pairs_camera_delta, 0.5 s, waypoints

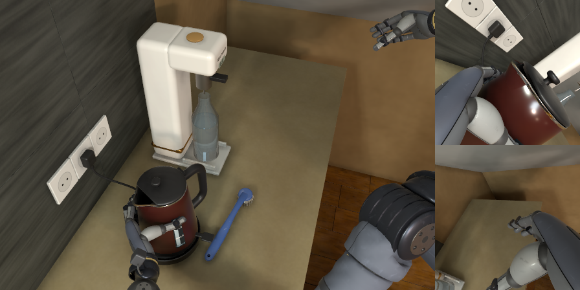R 400 -268 972, -76 37 53, 27 -56 78, 96, tips 15 -12 123, 21 106 124, 4 106 125, -13 107 122, -28 104 102. L -141 151 943, 52 -58 63, 86 36 -36, 96, tips 13 20 118, 22 -115 119, 4 -117 120, -11 -119 115, -26 -110 98. Camera 932, 0 -70 -71

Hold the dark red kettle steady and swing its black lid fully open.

R: position x=+1 y=+0 z=+0 | L: position x=-27 y=+18 z=-46 rotation rx=-1.7 ry=-1.0 rz=+2.0 thumb thumb_x=+1 thumb_y=+16 thumb_z=-12 index index_x=-1 index_y=-15 index_z=-13 middle middle_x=-1 middle_y=-13 middle_z=-12 ring ring_x=-1 ring_y=-12 ring_z=-11 little little_x=-4 little_y=-15 little_z=-14
